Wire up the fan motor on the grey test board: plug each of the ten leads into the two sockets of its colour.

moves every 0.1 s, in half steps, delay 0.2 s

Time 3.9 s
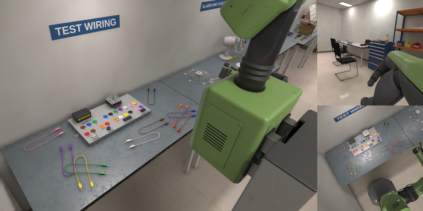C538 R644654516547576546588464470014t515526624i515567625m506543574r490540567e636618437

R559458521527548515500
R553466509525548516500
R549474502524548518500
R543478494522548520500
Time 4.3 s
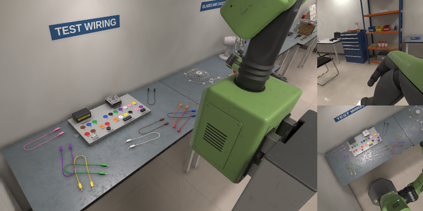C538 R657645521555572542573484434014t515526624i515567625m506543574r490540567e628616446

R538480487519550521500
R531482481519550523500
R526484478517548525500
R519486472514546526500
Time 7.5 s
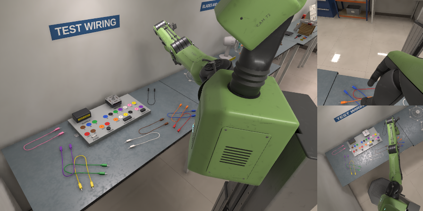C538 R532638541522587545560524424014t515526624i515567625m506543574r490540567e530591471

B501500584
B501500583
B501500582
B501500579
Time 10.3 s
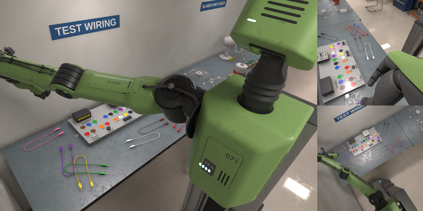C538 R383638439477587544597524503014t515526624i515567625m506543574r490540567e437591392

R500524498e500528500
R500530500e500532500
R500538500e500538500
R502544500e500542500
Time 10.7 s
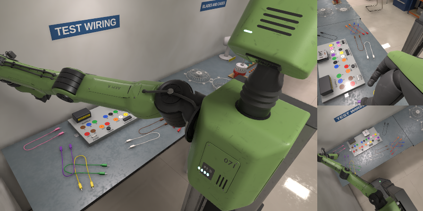C538 R383643439477587544597524503014t515526624i515567625m506543574r490540567e437595392

R500550500e500544498
R500548500e500542498
R500544498e500540498
R500540498e500540500
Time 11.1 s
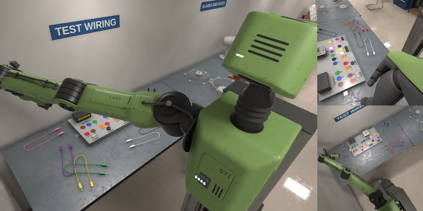C538 R383653439477587544597524503014t515526624i515567625m506543574r490540567e437604392

R502540500e500540500
R502536500e500540500
R500536500e500540500
R500540500e500540500
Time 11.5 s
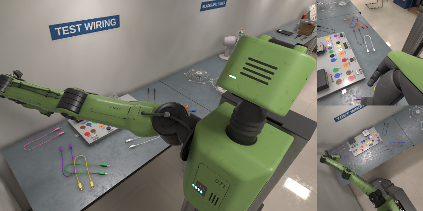C538 R384662439477587544597524503014t515526624i515567625m506543574r490540567e437613391

R500540498e500540500
R500538498e500540500
R500540500e500540500
R502540500e500540500
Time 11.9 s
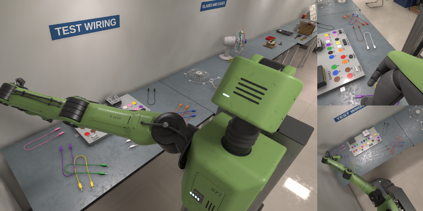C538 R383671439477587544597524503014t515526624i515567625m506543574r490540567e437622391

R500538500e500540500
R500540500e500540500
R500540500e500540500
R500538498e500540500
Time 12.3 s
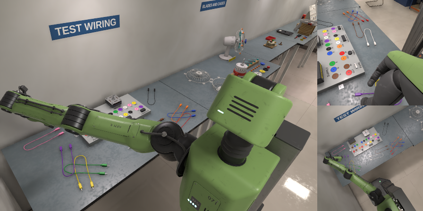C538 R383680439477587544597524503014t515526624i515567625m506543574r490540567e437630391

R500536498e500540500
R500540500e500540500
R502540500e500540500
R502538500e500540500
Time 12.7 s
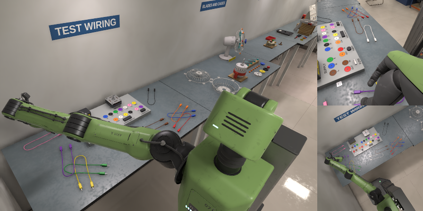C538 R383689439477587544597524503014t515526624i515567625m506543574r490540567e437639391

R500538500e500540500
R500540500e500540500
R500542498e500540500
R500540498e500540500
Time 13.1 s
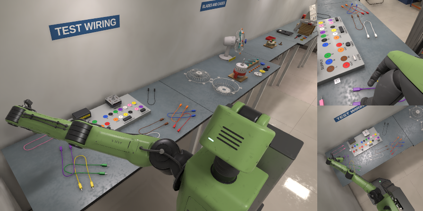C538 R383698439477587544597524503014t515526624i515567625m506543574r490540567e437648392

R500538500e500540500
R500536500e500540500
R500538500e500540500
R502540500e500540500
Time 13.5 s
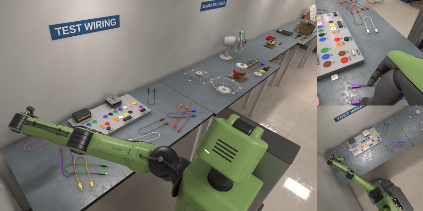C538 R383707439477587544597524503014t515526624i515567625m506543574r490540567e437657391

R502540500e500540500
R500540500e500540500
R500538498e500540500
R500534498e500540500
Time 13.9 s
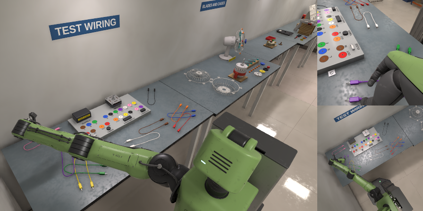C538 R383716439477587544597524503014t515526624i515567625m506543574r490540567e437666392

R500528500e501540502
R502522500e501530502
R500514500e500518500
R500506500
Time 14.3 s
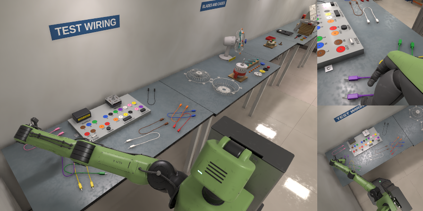C538 R383723439477587544597524503014t515526624i515567625m506543574r490540567e437675392

hold
hold
hold
R499506504507494498500
R497510512514486493500
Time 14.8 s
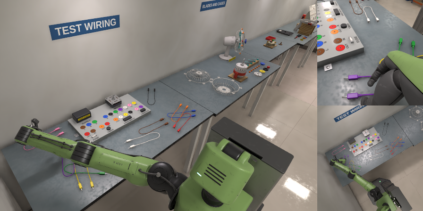C538 R383724439477587544597524503014t515526624i515567625m506543574r490540567e437677392

R496514516521478489500
R496518517526472486500
R498522518529470484500
R498524518527472484500
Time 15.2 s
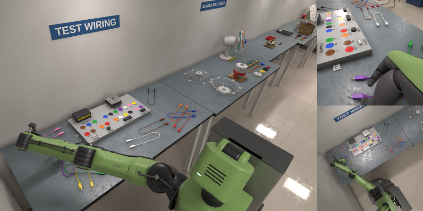C538 R383726442477582552597516518014t515526624i515567625m506543574r490540567e438682392

R498528516523476489500
R499532512518482492500
R500530508509488496500
R499524506504496501500
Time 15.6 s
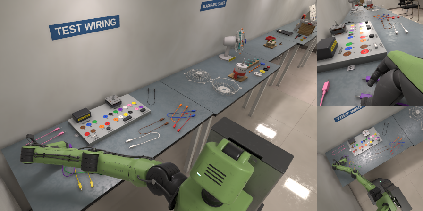C538 R382732446473574562592501539014t515526624i515567625m506543574r490540567e443692396

R499514504
hold
R500500500500500500500
hold
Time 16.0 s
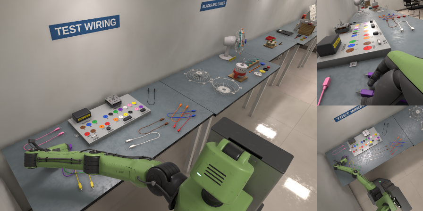C538 R382736447471572563591500542014t515526624i515567625m506543574r490540567e444696396

hold
R500502498
R500504498
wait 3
R500502500
R500504500
R500504500
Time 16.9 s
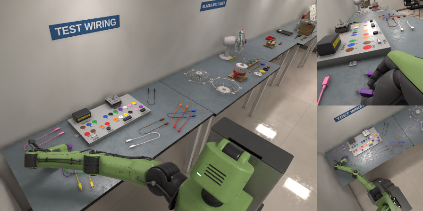C538 R382737447471572563591500542014t515526624i515567625m506543574r490540567e444696396

hold
hold
Rt500505500i500495500
hold
Rt500505500i500495500
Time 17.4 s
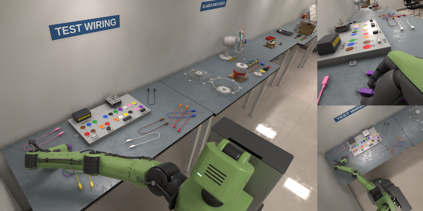C538 R382737447471572563591500542014t515526624i515567625m506543574r490540567e444696396

Rt499505500i500495500
Rt499505500i500495500
Rt499505500i500495500
Rt499506500i501494500
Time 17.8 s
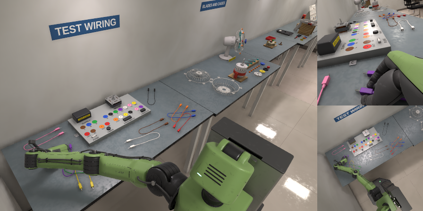C538 R382737447470572563591500542007t516531625i515562626m506543574r490540567e444696396

Rt499506500
Rt500511496i502490496m500500499r500500499
Rt501521491i503481491m500500497r500500497
Rt502525489i504477489
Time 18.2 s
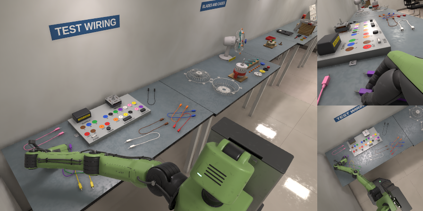C538 R382737447470572563591500542002t516534626i516558626m506543574r490540567e444696396

Rt501516494i503485494m500500497r500500497
Rt500512496i502488496m500500497r500500497
Rm500500497
Rm500500497r500500497
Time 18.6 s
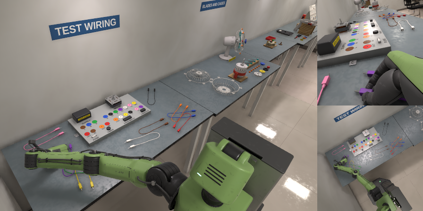C538 R382737447471572563591500542000t516535624i516556625m506543572r490540564e444696396

Rt501512496m500500497r500500497
hold
Rm500500497r500501497
hold
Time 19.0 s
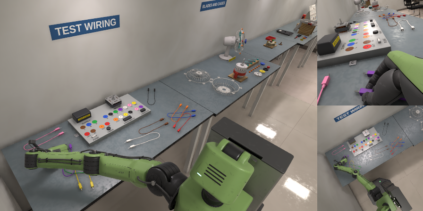C538 R382737447471572563591500542000t516535624i516557626m506544568r490540560e444696396

Rm500500497
Rm500501498r500501499
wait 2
R500478500496494491500m500501499r500501499
R498454501495488480500
R493434504492480473500
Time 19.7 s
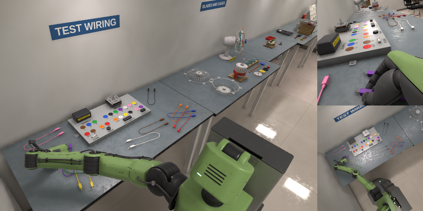C538 R382737447471572563591500542001t516535624i516557626m506545564r490542556e444696396

R488424505491472469500
R484420506492464467500
R480420505492460465500
R481422503496458466500
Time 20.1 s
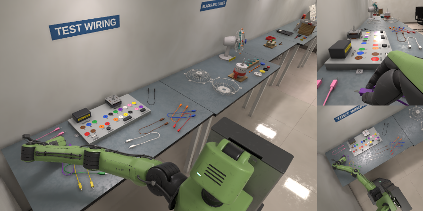C538 R381725447476580554582487556001t516535624i516557626m506546563r490543556e444691400

R482420500498456467500
R484420496502456466500
R487418493504458466500
R488416489506458467500
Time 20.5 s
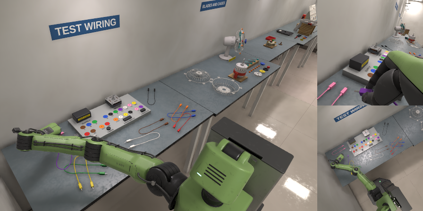C538 R377707448483588544555471579001t516535624i516557626m506546563r490543556e445683405

R491412485510458467500
R494408482514458466500
R499402477516460467500
R503396472520460470500
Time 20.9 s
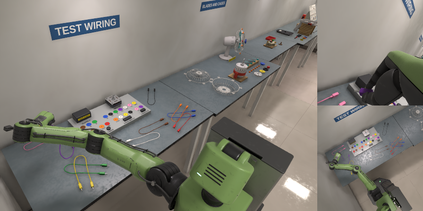C538 R375689446491589545518457589001t516535624i516557626m506546563r490543556e446676409

R506392468521462472500
R511394464525464475500t501514496i502486495
R513398456526466480500t501512496i502488495
R514406442527464482500
